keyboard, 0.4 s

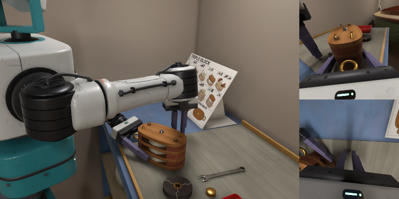R 122 507 872, 0 100 0, 97 0 23, 23. L 24 519 773, 76 31 -57, -60 0 -80, 98. Base. Camera 552, 0 38 93, 100 -1 0

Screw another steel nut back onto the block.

R> f20 w1 L> x10
